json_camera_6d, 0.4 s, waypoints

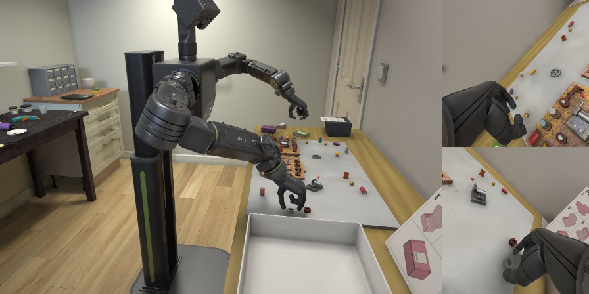R 203 171 875, 0 94 35, 99 5 -14, 18, tips 13 18 104, 13 60 105, 6 36 62, -8 34 56, -18 33 50. L 350 -122 1387, 0 94 34, -95 -11 30, 6, tips 15 -26 90, 15 -53 91, 5 -36 62, -9 -34 55, -19 -34 49. Base. Camera 1314, 0 -94 -35
{"right": {"position": [0.203, 0.171, 0.875], "rotation": [0.144, -0.349, 0.926, 0.990, 0.047, -0.136], "gripper": 0.018, "thumb": [0.013, 0.018, 0.104], "index": [0.013, 0.060, 0.105], "middle": [0.006, 0.036, 0.062], "ring": [-0.008, 0.034, 0.056], "little": [-0.018, 0.033, 0.050]}, "left": {"position": [0.350, -0.122, 1.387], "rotation": [-0.322, 0.324, -0.890, -0.947, -0.110, 0.302], "gripper": 0.006, "thumb": [0.015, -0.026, 0.090], "index": [0.015, -0.053, 0.091], "middle": [0.005, -0.036, 0.062], "ring": [-0.009, -0.034, 0.055], "little": [-0.019, -0.034, 0.049]}, "base": [0.000, 0.000, 0.000]}

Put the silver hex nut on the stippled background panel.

{"right": {"position": [0.203, 0.180, 0.878], "rotation": [0.144, -0.350, 0.926, 0.990, 0.046, -0.137], "gripper": 0.018, "thumb": [0.012, 0.017, 0.104], "index": [0.012, 0.061, 0.106], "middle": [0.005, 0.037, 0.062], "ring": [-0.009, 0.034, 0.056], "little": [-0.018, 0.033, 0.051]}, "left": {"position": [0.350, -0.122, 1.387], "rotation": [-0.321, 0.324, -0.890, -0.947, -0.109, 0.302], "gripper": 0.006, "thumb": [0.015, -0.026, 0.090], "index": [0.015, -0.053, 0.091], "middle": [0.005, -0.036, 0.062], "ring": [-0.009, -0.034, 0.056], "little": [-0.018, -0.034, 0.048]}, "base": [0.000, 0.000, 0.000]}
